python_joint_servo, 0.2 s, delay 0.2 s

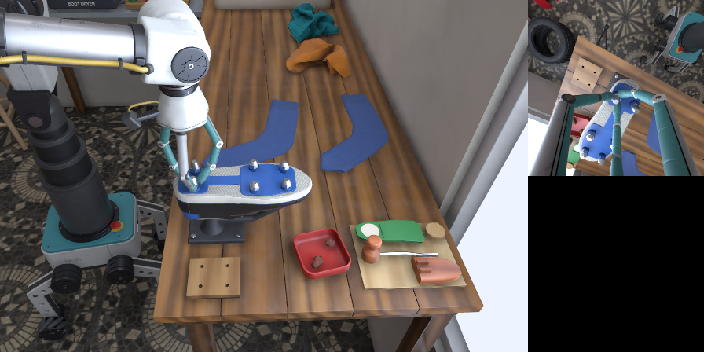R joints 20 118 -23 113 -68 74 113, 374 -455 170, 0 0 -100, 21 98 0, 12, tips 0 -13 198, 12 3 199, -9 8 198. Torso joints 273. Base. Camera 384 -1011 710, 16 70 -70, 98 -21 1
arm.servo_j([0.350, 2.052, -0.395, 1.972, -1.183, 1.292, 1.979])
arm.gripper.move(0.012)
arm.move_thumb(0.000, -0.013, 0.198)
arm.move_index(0.012, 0.003, 0.199)
arm.move_middle(-0.009, 0.008, 0.198)
torso.move(0.273)
base.move(0.000, 0.000, 0.000)

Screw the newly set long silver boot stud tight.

arm.servo_j([0.325, 2.085, -0.400, 1.972, -1.154, 1.260, 2.186])
arm.gripper.move(0.017)
arm.move_thumb(0.000, 0.006, 0.191)
arm.move_index(-0.020, -0.001, 0.185)
arm.move_middle(0.009, -0.017, 0.186)
